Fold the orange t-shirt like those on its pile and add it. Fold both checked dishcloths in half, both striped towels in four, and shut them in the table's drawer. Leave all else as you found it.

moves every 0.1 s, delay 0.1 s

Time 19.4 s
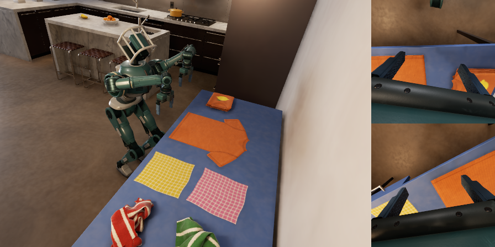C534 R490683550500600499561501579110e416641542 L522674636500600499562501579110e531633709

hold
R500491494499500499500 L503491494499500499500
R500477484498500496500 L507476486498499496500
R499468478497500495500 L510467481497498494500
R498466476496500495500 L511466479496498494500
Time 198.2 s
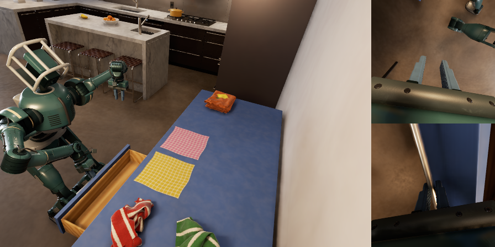C534 R399751462545587481580451466012e350667411 L417675561500600500402500521031e405650629

R477502509502499506500
R482502507502499505500
R488502505
hold
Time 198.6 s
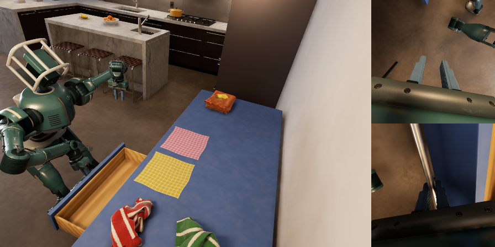C534 R391751466540590484583457465012e350667410 L417675561500600500402500521031e405650629

R495502502
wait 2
R492502503501500504500
R489502505502500505500
R488502505502499505500
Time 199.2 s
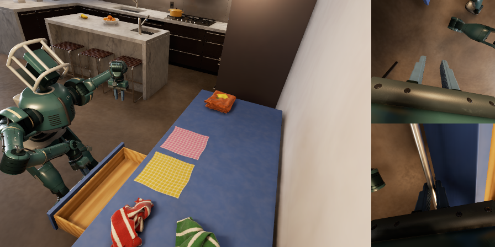C534 R390751466538591484584459465012e350667410 L417675561500600500402500521031e405650629

R489502505502499505500
R491502504
hold
hold
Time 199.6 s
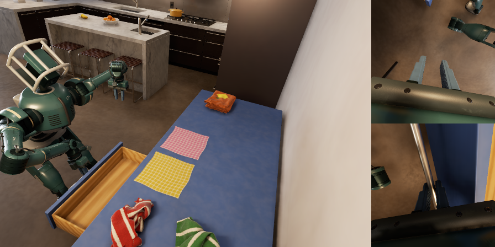C534 R388751467534593486586463464012e349667410 L417675561500600500402500521031e405650629

hold
R490502504502500504500
R483502507502500506500
R477503509503499509500
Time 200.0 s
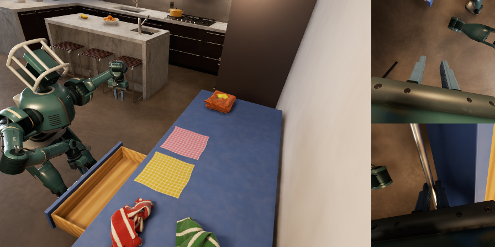C534 R386751468532594487586465464012e349667410 L417675561500600500402500521031e405650629

R474503510504499510500e500498501
R473503511504499511500e501497501
R473503511504499511500
R476503510504499509500
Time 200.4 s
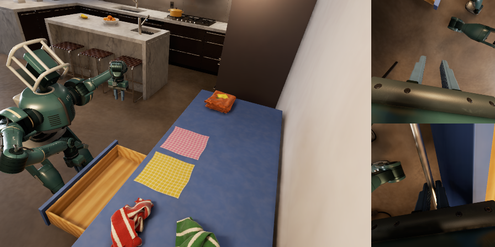C534 R377751471521597491590477462012e349666410 L417675561500600500402500521031e405650629

R480503508503499508500
R486503505
hold
hold
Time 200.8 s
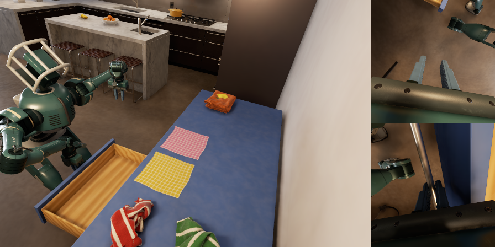C534 R372751474515599494591484462012e348666410 L417675561500600500402500521031e405650629

hold
R496503502501500502508
R497503502501500502510
R497503501501500502508
R501501499500500501510
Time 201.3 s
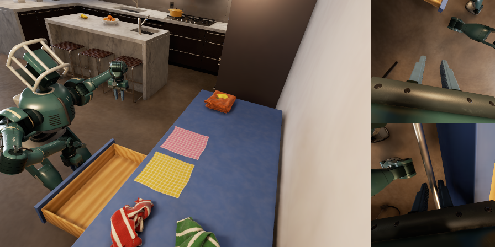C534 R371752474513599495591486462022e348667410 L417675561500600500402500521031e405650629

R502500499
R503497500
R502485500
R500472500
